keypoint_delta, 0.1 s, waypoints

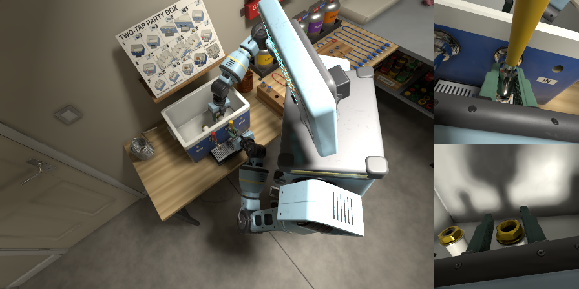R -144 933 668, -20 97 -12, 81 23 53, 42. L -66 916 558, -53 36 77, 83 0 56, 23. Base. Camera 1079, -14 87 46, 99 16 0

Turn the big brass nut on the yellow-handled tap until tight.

R522510514457463472447493466 L500500501483499488520499514 B500500500
